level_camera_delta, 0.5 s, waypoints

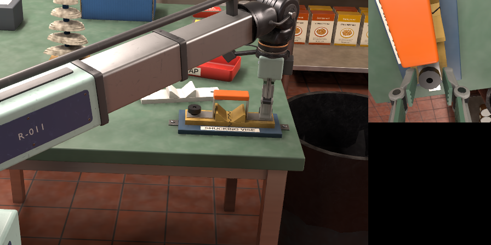R 207 604 1233, 0 100 0, 16 0 99, 36. Base. Camera 653, 2 46 89, 100 -4 0

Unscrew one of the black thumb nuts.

R500500500500655500500 B500500500
